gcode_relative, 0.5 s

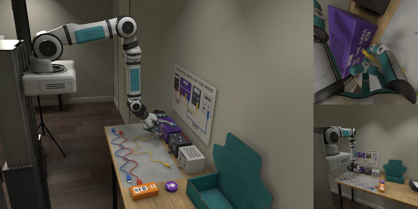R 614 62 48, 62 4 -78, -66 55 -50, 90, tips 0 -119 128, 17 -5 147, -12 -17 93, -11 15 147, -112 -36 129. Base. Camera 178 -1149 745, 30 88 -37, 95 -30 5

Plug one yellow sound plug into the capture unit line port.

G91 G1 X-15.6 Y-1.2 Z-6.2 A0.3 B-1.3 C-4.5 S91.7
